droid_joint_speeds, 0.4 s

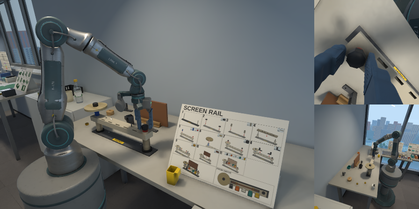R joints 15 4 128 0 48 -60, 388 -96 143, -1 0 -100, -71 71 0, 40. Torso joints 63. Base. Camera -81 -910 588, 55 77 -34, 80 -60 -7

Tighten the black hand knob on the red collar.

[0.11, 0.00, 0.00, -0.01, -0.02, -2.34, 0.56, 0.000, 0.000, 0.000, 0.000]
